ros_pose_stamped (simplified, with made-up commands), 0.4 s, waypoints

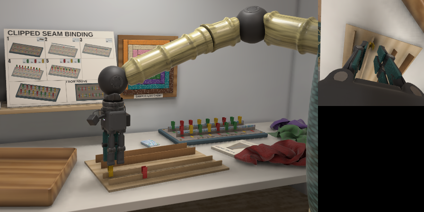R 643 355 852, 0 0 -100, 100 -1 0, 28. Base. Camera -306 699 1200, 87 -46 -19, -46 -89 2
pose: {position: {x: 0.6430, y: 0.3551, z: 0.8521}, orientation: {x: 0.711, y: 0.703, z: 0.003, w: 0.001}}
gripper: {position: 0.0281}
base: {forward: 0.0000, left: 0.0000, turn_left: 0.000}

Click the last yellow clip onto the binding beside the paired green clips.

pose: {position: {x: 0.6416, y: 0.3565, z: 0.8128}, orientation: {x: 0.711, y: 0.703, z: 0.000, w: -0.003}}
